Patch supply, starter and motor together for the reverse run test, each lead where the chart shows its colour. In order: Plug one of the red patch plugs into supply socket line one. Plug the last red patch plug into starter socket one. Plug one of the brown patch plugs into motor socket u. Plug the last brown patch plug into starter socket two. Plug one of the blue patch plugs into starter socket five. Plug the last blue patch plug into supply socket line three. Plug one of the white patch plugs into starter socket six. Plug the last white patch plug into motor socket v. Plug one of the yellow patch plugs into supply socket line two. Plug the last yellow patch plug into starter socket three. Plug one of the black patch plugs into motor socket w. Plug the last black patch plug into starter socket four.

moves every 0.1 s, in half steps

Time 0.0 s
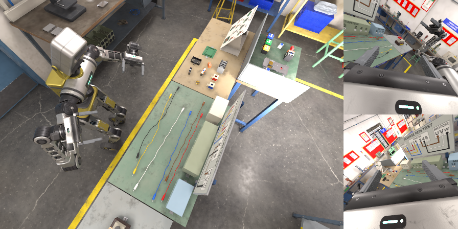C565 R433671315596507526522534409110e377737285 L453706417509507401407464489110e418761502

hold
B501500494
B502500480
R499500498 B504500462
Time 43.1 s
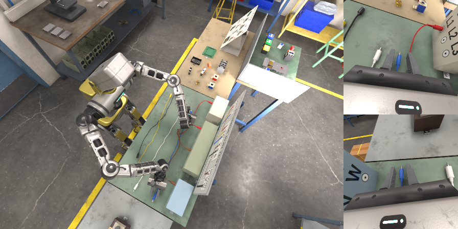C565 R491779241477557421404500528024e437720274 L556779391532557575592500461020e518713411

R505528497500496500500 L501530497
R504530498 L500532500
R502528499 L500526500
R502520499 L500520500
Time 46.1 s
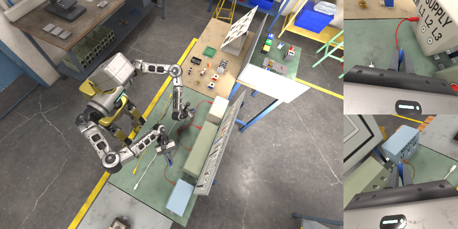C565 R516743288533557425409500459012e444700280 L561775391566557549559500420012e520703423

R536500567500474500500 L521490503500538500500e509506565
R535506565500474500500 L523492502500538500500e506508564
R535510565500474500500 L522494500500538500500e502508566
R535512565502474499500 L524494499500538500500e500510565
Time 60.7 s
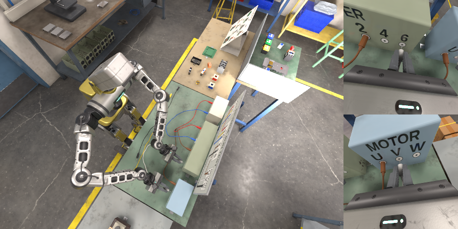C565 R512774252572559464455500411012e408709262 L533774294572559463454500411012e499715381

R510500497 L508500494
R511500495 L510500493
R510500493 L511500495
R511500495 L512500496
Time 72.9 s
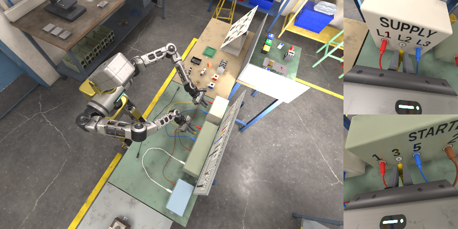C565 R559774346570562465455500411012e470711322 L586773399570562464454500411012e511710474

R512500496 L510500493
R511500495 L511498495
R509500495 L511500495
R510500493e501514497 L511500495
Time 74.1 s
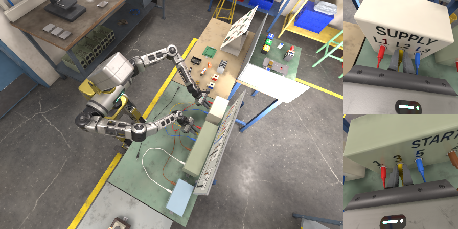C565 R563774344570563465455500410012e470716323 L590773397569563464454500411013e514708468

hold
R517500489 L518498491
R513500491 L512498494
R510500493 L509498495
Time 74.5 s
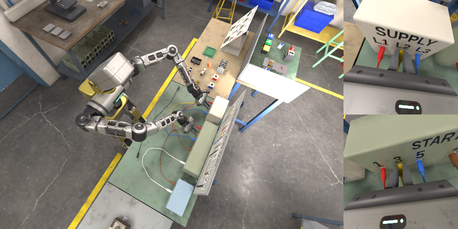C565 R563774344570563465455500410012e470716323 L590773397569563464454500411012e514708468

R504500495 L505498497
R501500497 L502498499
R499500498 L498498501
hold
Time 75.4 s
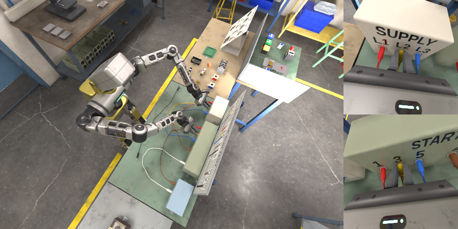C565 R563774344571561465456500410026e470715322 L590773397570562464454500411024e513709470

R500500500
R496498505 L495498503
R481488512 L486490507
R467474515500502500500 L477480512500498500500
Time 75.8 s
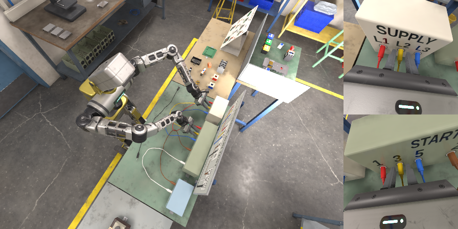C565 R562773345571561466456500410026e470714321 L589772397570562464454500411025e512709471

R452464516500510500500 L467474519500492500500
R437462514500520500500 L460472523500486500500
R427464506498528501500 L455470527500476500500
R421470495498532501500e496470497 L453472531500466500500
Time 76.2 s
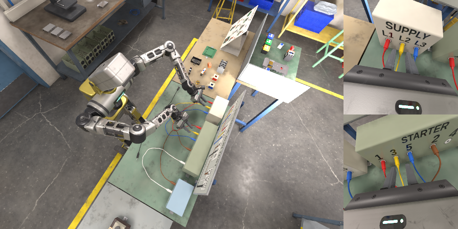C565 R549765347566561457445500416026e469707319 L581766402573562471463500407025e508708478

R419482483500534500500e494470492 L452478533500460500500
R418490472500534500500e493484481 L453484535500460500500
R419496465501534502500e493492477 L452488538500462500500
R418500463501534502504e492496475 L452492538500462500504
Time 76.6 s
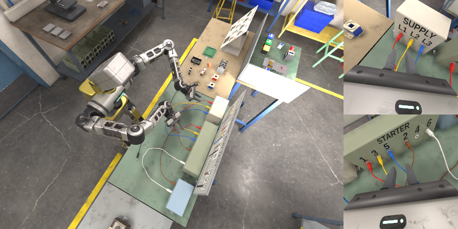C565 R532762342554561443427501432026e468703315 L570762410579561493491500400025e506707480

R418500463498534501500e493494481 L451496541500460500500
R420500462498534501500e492484484 L451498541501460502503e507494487
R420498462500534500500e490468489 L451500541501460502500e509492487
R419500460500534500504e488456495 L452500542502460499500
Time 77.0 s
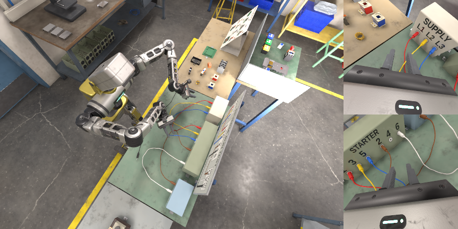C565 R514762334539561431413501451030e466699312 L560761419577562516521499402032e507706478

R418500463501534502500e487454497 L452502542503462501500
R418500463501534502500e487456500 L451500541501462502504
R418500463501534502500e486458498 L451500541500460500500
R418500463501534502500e485466492 L452500542500460500500
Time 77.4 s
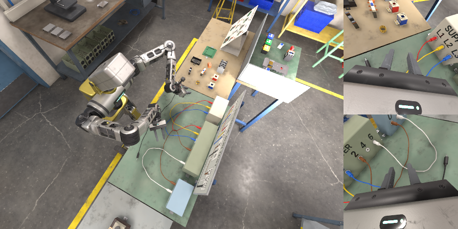C565 R497762326522562424404501473034e463690311 L549762428569562537548500412036e509707476

R418500463500534500500e484464495 L451500541500462500500
R418500463498534501503e484470490 L449500542501462502500
R419498465498534501500e482482478 L451502541501460502500e504496494
R421500464501534502500e480494465 L454506541500460500500e504480489
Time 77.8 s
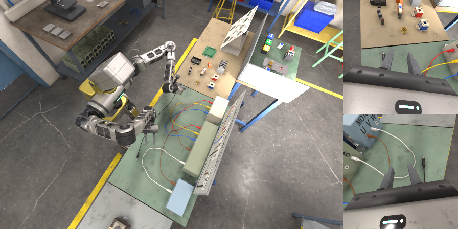C565 R480762318503561421400501497037e459684308 L538762437555562555571500429036e509707475

R422506461501534502500 L458514541502462499500e504476489
R424514460500532500500 L463526541500462500500e503486492
R434538458500526500500 L477546539500470500500e503508496
R447558457500516500500 L489558532500482500500e502518504
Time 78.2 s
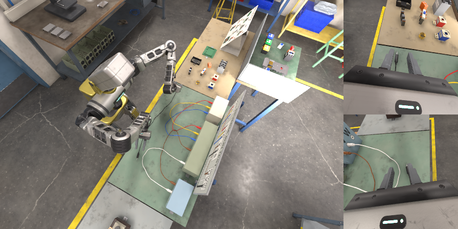C565 R465764311487562422402501518037e455685299 L531766444541562567586499448036e510704474

R467562465 L501554524501492502500
R486552476501502502500 L506542512
R498536487 L505528506
R502520495e501524488 L504514503
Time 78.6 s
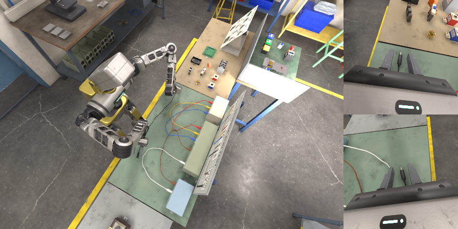C565 R460777304482562423403500523037e456692296 L531777449537561570588500453036e511708474

Re498514492 L503506501
R499502498
hold
hold
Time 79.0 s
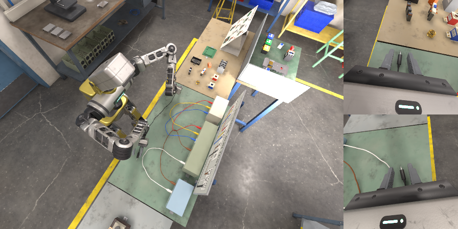C565 R459778304482562423403500523037e456694295 L532778449537562570588500453036e511709474

hold
R501510502500494500488 L502508499500498500489
R502520504500490500483 L504520498500498500484
R502528504500488500500 L505528497500498500500
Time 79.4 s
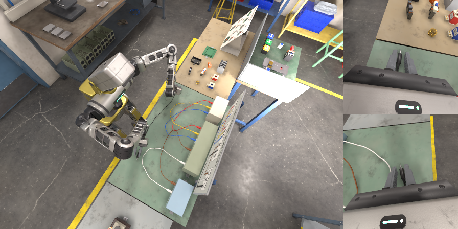C565 R460780304486562423402500518020e457696296 L532780449536562570589500454020e511709473

R503530501499490498500 L504530498
R500526500 L502526499
R500520500 L500520500
R500512500 L500512500
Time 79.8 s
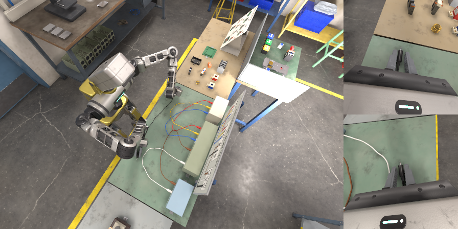C565 R460786304489561422401500515020e459700297 L533785449536561570589500454020e513712470

R500506500 L500506500
hold
hold
R502500499500500500480 L500500500500500500480
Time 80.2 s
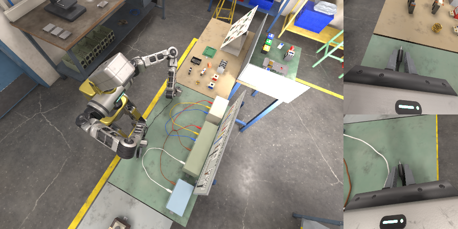C565 R460786304489561422401501515020e459701297 L533786449536561570589500454020e513712470

hold
R500500500
hold
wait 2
R500488500 L497484490
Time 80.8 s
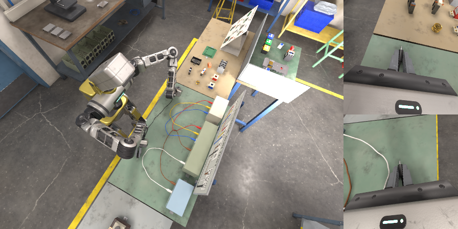C565 R460786304489561422401500515012e459701297 L532786449536561570589500455012e513712470

R501476497 L493466477
R506464490 L492450457
R511458481500498500500 L492442439500502500500e518472457
R517456471500492500500 L495444424500514500500
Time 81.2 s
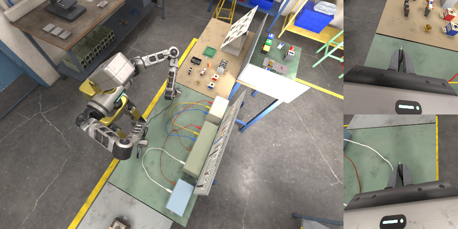C565 R462778301490562422401501513012e456695295 L531775438537562569588500453012e515708465

R520462465500482500500 L497450414500528500500
R525468460500474500500 L498460409500536500500e517458428
R527472457500472500500 L498466404500538500500e512442413
R528478454500470500500e454478463 L499470402500538500500e504444411
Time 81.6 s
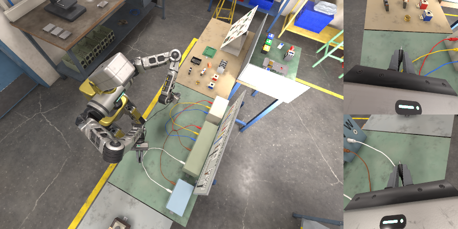C565 R467771292504562421400500495012e448686290 L530766418554561557573500431012e519699449

R530482453500470500500e447494453 L497476401500536500500e502464420
R532484452500470500500e442502449 L496482399498536501500e499480428
R532488452498468501500e438506449 L496484399500538500500
R530490453499468498500e434510450 L497486398499538498500
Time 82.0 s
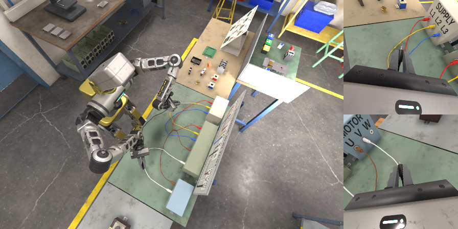C565 R474768282522562424404500472012e436686279 L529762396568561541551500414012e519693433

R530492453499470498500e432512454 L495492397500538500500
R532492452500470500500e426516457 L493494398498538501500
R532496452500468500500e424522460 L493498398498538501500
R532498452500468500500e424526465 L495498397500538500500
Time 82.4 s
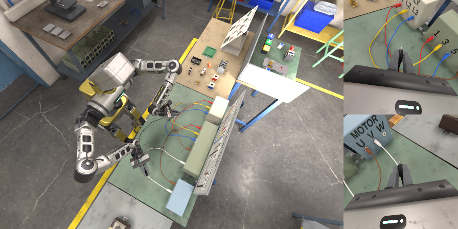C565 R480767272539562431413500451012e420689270 L528761374576562520525500403012e517692420

R532498452500470500500e426530470 L495502397500538500500
R534500451500470500500e426538473 L495504397498538501500
R535500453499470498500e430544477 L495506397497538499500
R533504454499470498500e435546483 L496508399499538498500e493518463
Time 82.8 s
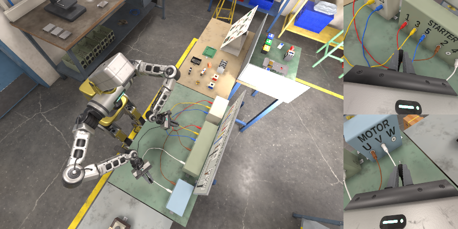C565 R488767262553561441426500433012e405697264 L527762352579561498498500400012e514693409

R533504454500468500500e444542488 L498510400500538500500
R533506454500468500500e453538492 L500514399500538500500
R534508456500470500500e466532495 L502516398500538500500
R535510458500470500500e483528497 L510520401498538501500
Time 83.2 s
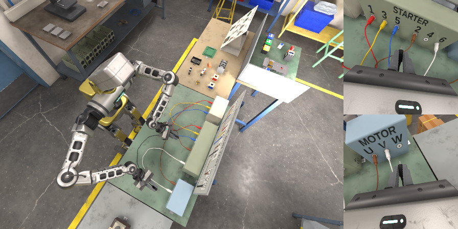C565 R495769252565561455443500418012e395705262 L527765330576561477470501405012e511696402

R536512457500470500500e495522498 L517522401498536501500
R537514459500478500500e508522498 L528528405500526500500
R536518461499486498500e524514499 L536530412500516500500
R532518470e531506500 L541528434
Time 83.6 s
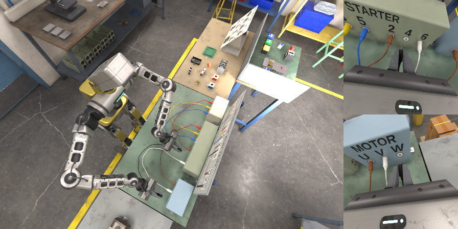C565 R503772243571561465456500410012e397709262 L533771310570561464454501411012e508703394

R524514481500498500500e527508500 L537522459
R515510490e518508500 L526516480
R507506496e512500501 L516510492
Re504500500
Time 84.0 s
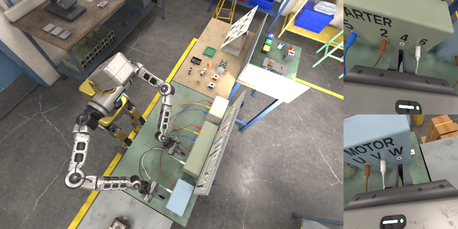C565 R506774241571561465456500410012e401710262 L538774306570561464454500411012e506708390

R500500500
hold
L500502500
hold
hold
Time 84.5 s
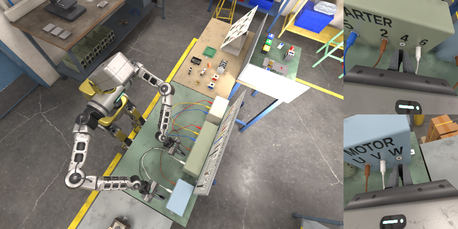C565 R506774241571561465456500410012e401710262 L538773306570561464454500411012e506708390

hold
R504500498 L502500499500502500500
R507500496 L505502497
R510500497 L509502495500504500500
R510500497 L511502495
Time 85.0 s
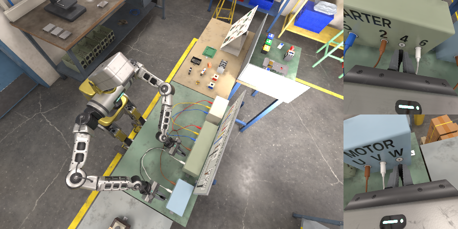C565 R507774240571561465456500410012e402710262 L539774305570561463453500412012e507709390

R511500495 L512500496
R511500495 L511500495
R511500495 L511500495
R512498494 L512500494
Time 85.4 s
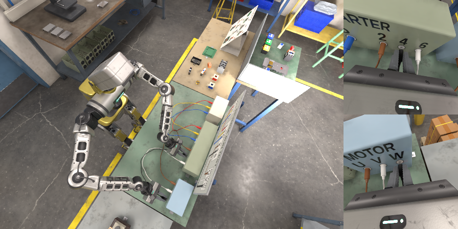C565 R509774240571561465456500410012e405710262 L540774304569562462452500412012e506709390

R514500493 L516500492
R516500492 L518500491
R516500492 L516500492
R520500490 L520500490
